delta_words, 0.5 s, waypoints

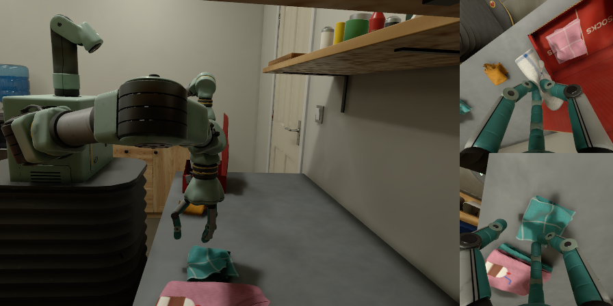R -51 351 710, 0 100 0, 100 0 2, 38, tips 0 -61 146, 9 5 146, -9 5 147. L -97 220 1259, 0 100 -1, -9 1 100, 1, tips 0 15 147, 5 -2 148, -5 -2 148. Base. Camera 443, 1 20 98, 100 -4 0

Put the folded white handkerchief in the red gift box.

R right 0 tipaway 0 open 1t500500500i500500501m500500500 L left 5 down 2 away 57 tipaway 0 open 17t500481490i474513481m526513481 B500500500
